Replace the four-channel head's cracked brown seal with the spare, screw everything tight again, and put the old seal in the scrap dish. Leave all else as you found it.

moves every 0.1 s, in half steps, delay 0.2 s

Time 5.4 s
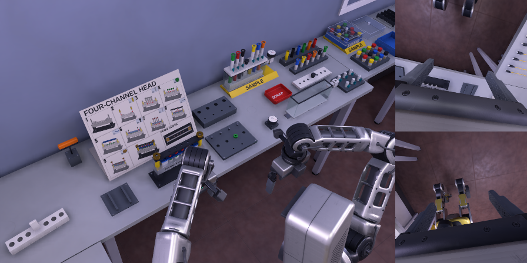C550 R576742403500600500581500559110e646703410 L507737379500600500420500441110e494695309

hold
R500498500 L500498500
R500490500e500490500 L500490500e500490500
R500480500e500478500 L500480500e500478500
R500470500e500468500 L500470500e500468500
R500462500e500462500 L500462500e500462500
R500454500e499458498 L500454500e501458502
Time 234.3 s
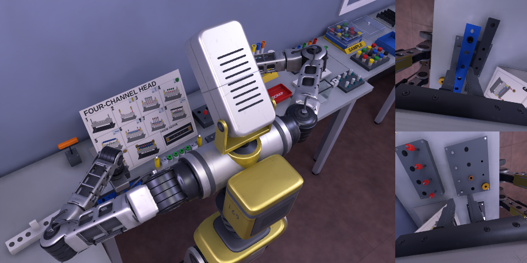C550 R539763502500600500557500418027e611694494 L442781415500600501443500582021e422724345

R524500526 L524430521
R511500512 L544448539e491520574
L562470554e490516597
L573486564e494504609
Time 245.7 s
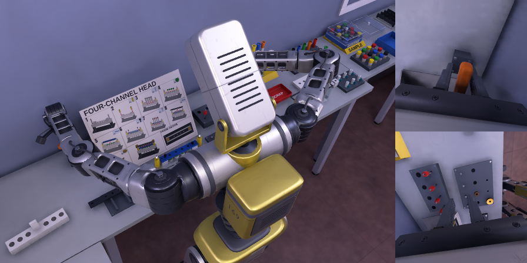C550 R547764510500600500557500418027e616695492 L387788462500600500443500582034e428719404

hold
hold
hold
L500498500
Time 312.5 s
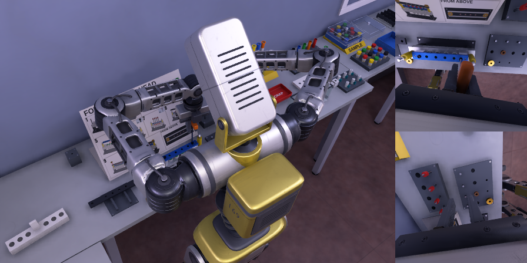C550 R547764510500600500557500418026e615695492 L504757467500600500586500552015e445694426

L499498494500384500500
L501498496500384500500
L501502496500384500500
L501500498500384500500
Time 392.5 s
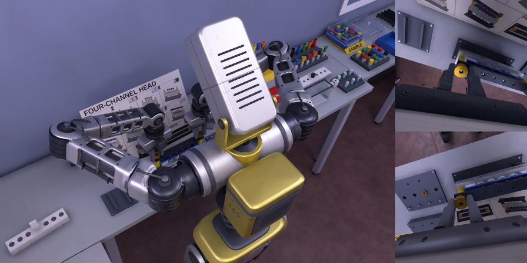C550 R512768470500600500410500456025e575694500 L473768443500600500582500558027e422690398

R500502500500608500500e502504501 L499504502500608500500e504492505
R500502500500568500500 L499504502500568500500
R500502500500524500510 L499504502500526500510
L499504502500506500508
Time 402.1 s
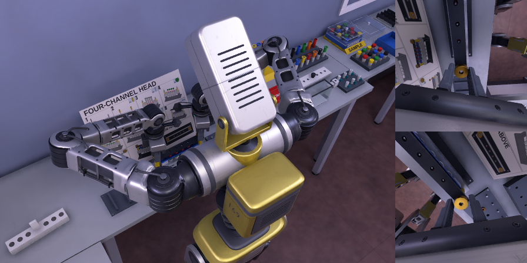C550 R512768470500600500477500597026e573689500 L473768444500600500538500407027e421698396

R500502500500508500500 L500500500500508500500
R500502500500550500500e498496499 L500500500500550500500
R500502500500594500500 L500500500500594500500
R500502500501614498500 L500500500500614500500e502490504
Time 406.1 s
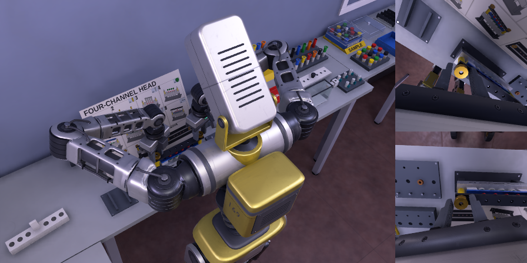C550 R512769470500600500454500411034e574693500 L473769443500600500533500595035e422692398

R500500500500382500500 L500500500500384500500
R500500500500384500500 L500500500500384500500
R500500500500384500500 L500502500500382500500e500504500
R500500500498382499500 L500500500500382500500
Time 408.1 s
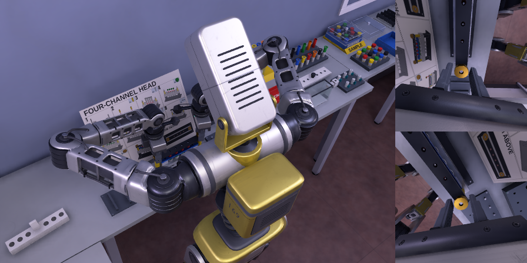C550 R512769470500600500475500597034e573689499 L473769444500600500540500408035e421699396

hold
hold
hold
R500500500500508500500 L500500500502510501500
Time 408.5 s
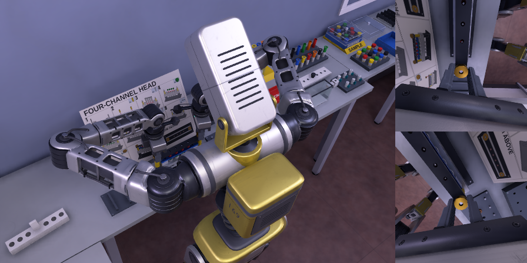C550 R512769470500600500475500597025e573689499 L473769444500600500540500408027e421699396

R500500500500550500500 L500500500502550501500
R500500500501594498500 L500500500500594500500e502492504
R500500500501614498500 L500500500500614500500
R500500500500618500500 L500500500500616500500e501488503
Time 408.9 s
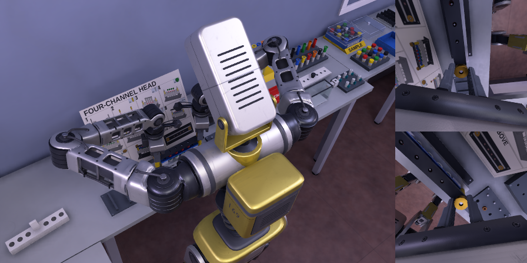C550 R512769470500600500501500600025e573689499 L473769444500600500514500401027e421699396

R500500500500618500500 L500500500500618500500
R500500500500616500500e500500500 L500500500500618500500
R500500500500616500500 L500500500500618500500
R500500500500618500500 L500500500500618500500e502488504
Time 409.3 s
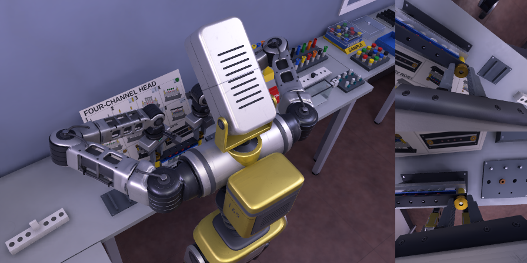C550 R512769470500600500578500562025e574690500 L473769444500600500432500427027e421696397

R500500500500618500500 L500500500500616500500
R500500500500618500500 L500500500500616500500
R500500500500618500500e500502500 L498500499500618500500e502492501
R500500500500618500500 L498500499500618500500
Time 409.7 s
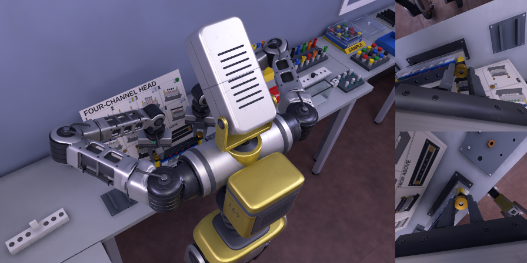C550 R512769470500600500595500468025e574692500 L473769444500600500402500517027e421694398

R500500500500618500500 L498500499500618500500
R500500500500618500500 L498500499500618500500e500488500
R500500500500618500500e500502500 L498500499500618500500
R500500500500618500500 L498500499500618500500
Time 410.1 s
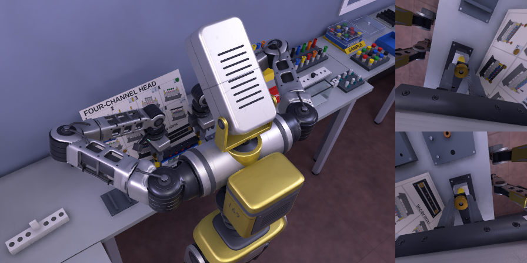C550 R512769470500600500544500410025e574692500 L473769444500600500443500582027e421693398

R500500500500616500500 L498500499500616500500
R500500500500616500500e500502500 L498500499499616502500
R500500500500618500500 L497500501499618502500
R500500500500618500500 L497500501500618500500
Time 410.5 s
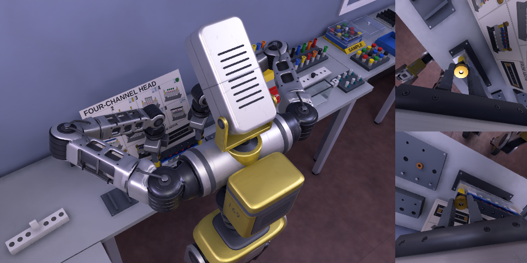C550 R512769470500600500449500414025e574693500 L473769444500600500538500592027e422691398

R500500500500618500500 L497500501500618500500
R500500500500618500500e502508501 L499500502500618500500e504488505
R500500500500618500500 L499500502500618500500
R500500500500610500500 L499500502500608500500
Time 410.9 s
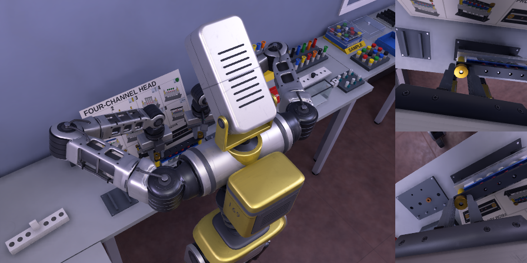C550 R512769470500600500403500476025e575695500 L473769443500600500592500538027e422691398

R500500500500568500500e502500501 L499500502500568500500
R500500500500524500510 L499500502500524500510
L499500502500504500508
L500500500
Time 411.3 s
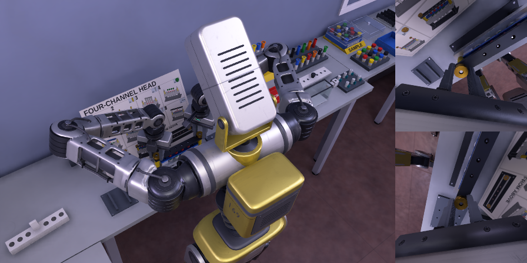C550 R512769470500600500408500538027e575696500 L473769443500600500597500476028e422689399

hold
R500500500500490500500 L501500498500490500500
R500500500500450500500 L500500500500450500500
R500500500500406500500 L500500500500406500500e500498500
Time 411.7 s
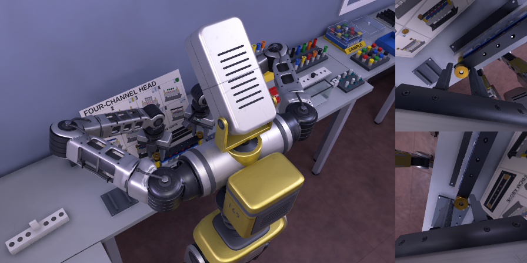C550 R512769470500600500407500536035e575696500 L473769443500600500598500478035e422689399

R500500500500386500500 L500500500500386500500
R500500500500384500500 L500500500500384500500
R500500500500384500500e496490499 L500500500500384500500
R500500500500382500500 L500500500499382502500
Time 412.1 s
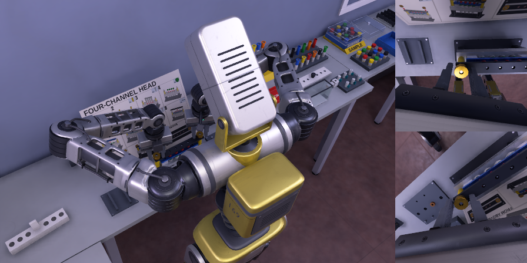C550 R512769470500600500409500460035e575695500 L473769444500600500584500554035e422690398

R500500500500382500500 L500502500499382502500
R500500500500382500500 L500502500500382500500e498506496
R500500500500382500500e500490500 L500500500500382500500
R500500500500382500500 L500498500500384500500
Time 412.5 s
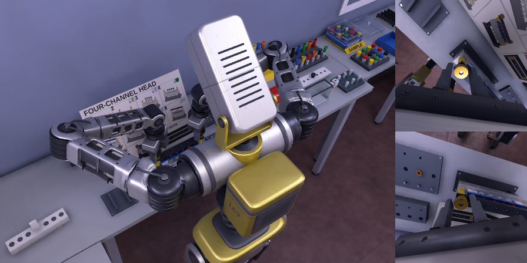C550 R512769470500600500464501407035e574694500 L473769444500600500522500598035e422692399

R500498500498384499500 L502498501500384500500
R500500500498384499500 L500500500500382500500
R500500500500382500500e498492499 L500502500500382500500e497504498
R500500500500382500500 L500500500500382500500
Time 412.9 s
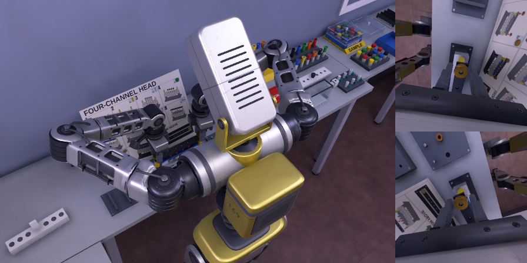C550 R512769470500600500550500413035e574692500 L473769444500600500438500578035e421693398

R500500500500382500500 L500500500500382500500
R500500500500382500500e498492499 L500500500500382500500e497506501
R500500500500382500500 L500500500500384500500
R500500500500384500500 L500500500500384500500
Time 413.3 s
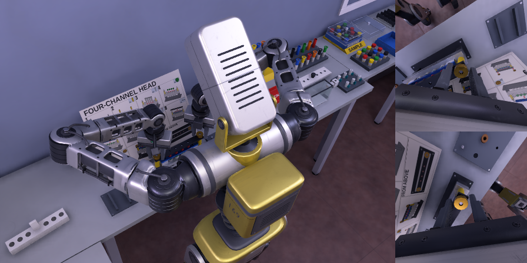C550 R512769470500600500599500485035e574691500 L473769444500600500400500500035e421695398

R500500500500384500500 L500500500500382500500e500506500
R500500500500382500500 L500500500500382500500
R500500500500382500500e498492499 L500500500500382500500
R500500500500382500500 L498500499500382500500
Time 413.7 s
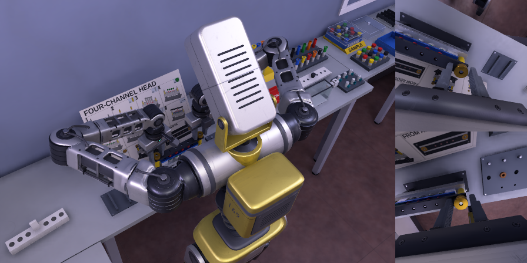C550 R512769470500600500566500575035e574690500 L473769444500600500446500416035e421696397

R500500500500382500500 L500500500500384500500e498508496
R500500500500392500465 L500500500500392500465
R500500500500434500500 L502500501500432500500
R500500500501476498500 L500500500500476500500
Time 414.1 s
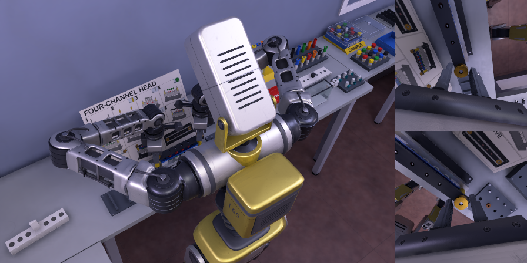C550 R512769470500600500485500599033e573689499 L473769444500600500529500404026e421699396

hold
R500500500500508500500 L500502500500508500500
R500500500500550500500 L500502500500550500500e501490503
R500500500500594500500 L500502500500594500500
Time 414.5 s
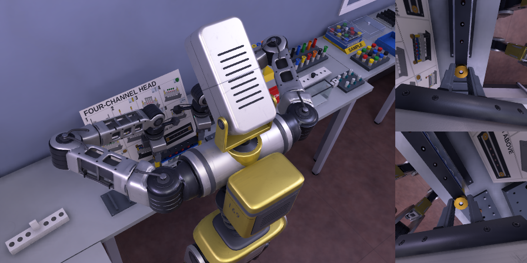C550 R512769470500600500477500597026e573689499 L473769444500600500537500407025e421699396

R500500500500614500500e500500500 L500500500500614500500
R500500500500618500500 L500500500500618500500
R500500500500618500500 L500500500500618500500e501490503
R500500500500618500500 L500500500500618500500
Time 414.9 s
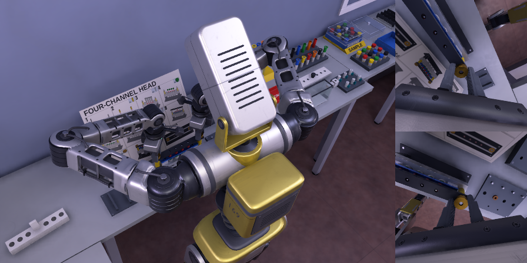C550 R512769470500600500543500590026e573689500 L473769444500600500471500404025e421697397

R500500500500618500500 L500500500500616500500
R500500500500616500500e500500500 L500500500500616500500e501488503
R500500500500616500500 L500500500500618500500
R500500500500618500500 L500500500500618500500
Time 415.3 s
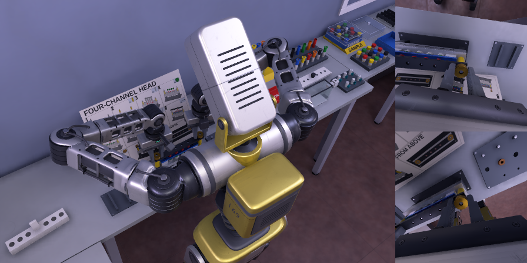C550 R512769470500600500597500523026e574691500 L473769444500600500407500463025e421696397

R500500500500618500500 L500500500500618500500e500494500
R500500500500618500500e500502500 L500500500500618500500
R500500500500618500500 L498500499500618500500
R500500500500618500500 L498500499500618500500
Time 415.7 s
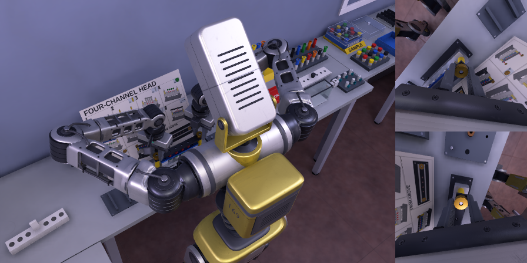C550 R512769470500600500571500430026e574692500 L473769444500600500419500559025e421693398

R500500500500618500500 L498500499500618500500
R500500500500618500500e502502501 L498500499500616500500e503490502
R500500500500618500500 L498500499500616500500
R500500500500616500500 L500500500500618500500
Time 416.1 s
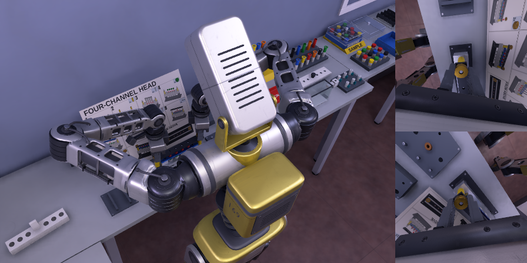C550 R512769470500600500490500401026e574693500 L473769444500600500495500600025e422692398

R500498500500616500500 L500500500500618500500e504492505
R500498500500618500500 L500500500500618500500
R500498500500618500500 L500500500500618500500
R500498500500618500500e502504501 L500500500500618500500
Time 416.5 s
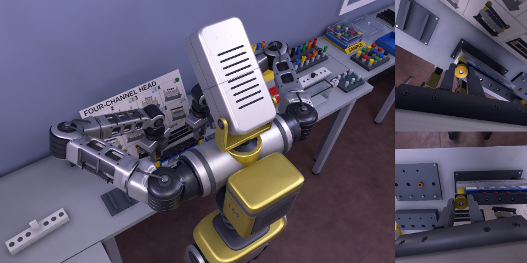C550 R512769470500600500423500436026e575694500 L473769444500600500567500575025e422691399

R500498500500620500500 L500500500500620500500
R500500500500612500500 L500500500500614500500
R500500500500570500500 L500500500500572500500
L500500500500528500500
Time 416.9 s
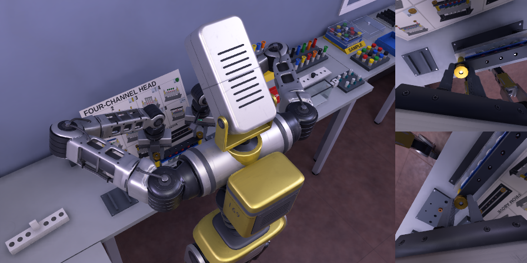C550 R512769470500600500402500518025e575696500 L473769444500600500600500498028e422690399

hold
hold
hold
hold
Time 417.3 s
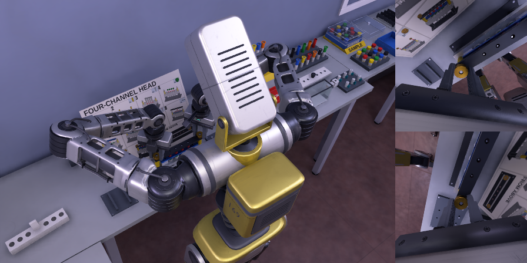C550 R512769470500600500407500537025e575697500 L473769444500600500597500476026e422690399

hold
L500500500500524500500e502494501
Re496494499 L500500500500546500500
L500500500500534500500
hold
L500500500500504500500
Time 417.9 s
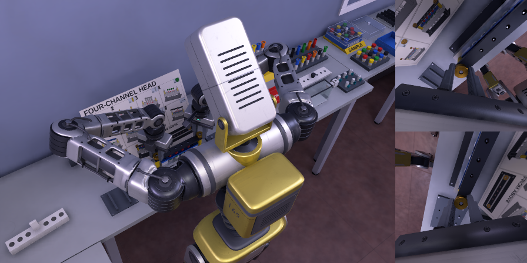C550 R512769470500600500407500537025e575696500 L473769444500600500590500457025e422689399

hold
hold
L500500500500526500500
L500500500500548500500
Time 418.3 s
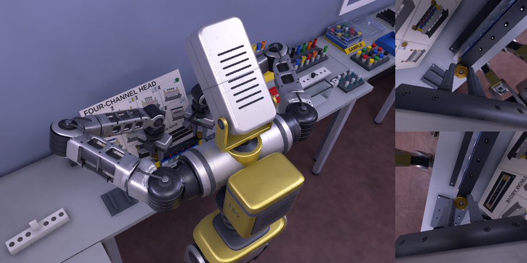C550 R512769470500600500407500537025e575696500 L473769444500600500589500455025e422689399

L500500500500538500500
hold
L500500500500506500500
hold
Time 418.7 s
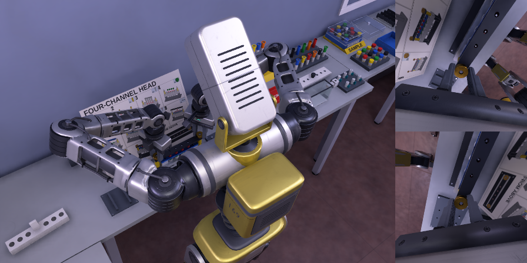C550 R512769470500600500407500537025e575696500 L473769444500600500578500437026e422689399

hold
R500500500500502500510 L500500500500504500510
hold
hold
R500500500500502500500
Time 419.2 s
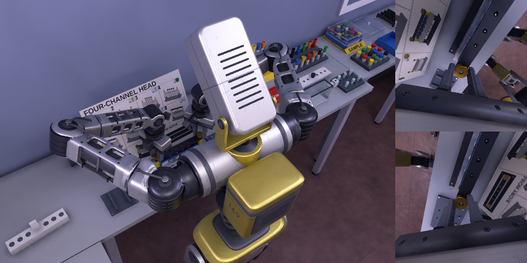C550 R512769470500600500407500537036e575696500 L473769444500600500577500436036e422689399

R500494500 L500494500
R500482500 L500484500
R502470501500496500500 L499468497500496500500
R505460503500488500500 L497452493500488500500
